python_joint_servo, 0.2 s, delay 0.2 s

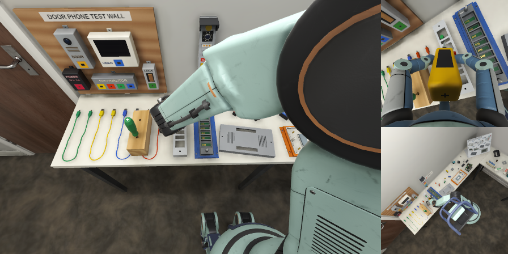R joints -41 15 125 -89 28 -94, 424 258 156, 61 1 -79, -66 -55 -52, 40, tips 0 -29 145, 26 15 145, -22 12 145. Torso joints 249. Base. Camera 42 209 682, 52 -1 -85, -1 -100 0
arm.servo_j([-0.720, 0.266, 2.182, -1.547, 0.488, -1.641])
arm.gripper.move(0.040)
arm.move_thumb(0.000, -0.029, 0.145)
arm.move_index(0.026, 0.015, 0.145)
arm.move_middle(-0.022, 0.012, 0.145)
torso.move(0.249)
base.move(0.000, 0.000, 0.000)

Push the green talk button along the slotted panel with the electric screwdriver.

arm.servo_j([-0.622, 0.289, 1.923, -0.706, 0.516, -2.352])
arm.gripper.move(0.025)
arm.move_thumb(0.001, 0.000, 0.130)
arm.move_index(-0.005, -0.015, 0.119)
arm.move_middle(-0.005, 0.001, 0.137)
